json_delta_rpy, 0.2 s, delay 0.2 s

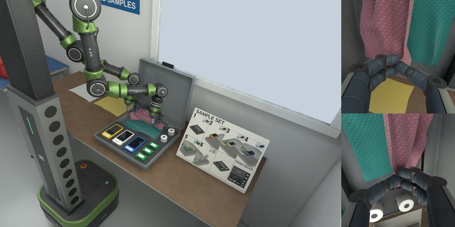R 352 -433 87, 28 1 -96, 96 0 28, 0, tips 0 -6 141, 12 8 145, -12 10 145. L 353 -239 88, 28 1 -96, -96 0 -28, 0, tips 0 4 141, 12 -7 144, -12 -8 145. Base. Camera -579 -1056 982, 70 40 -59, 55 -83 9

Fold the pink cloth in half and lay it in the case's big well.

{"right": {"position": {"x": -12.6, "y": 0.2, "z": -13.7}, "rotation": {"roll": -0.3, "pitch": 1.3, "yaw": 0.0}}, "left": {"position": {"x": -13.5, "y": 0.5, "z": -13.2}, "rotation": {"roll": 0.0, "pitch": 1.1, "yaw": 0.0}}}
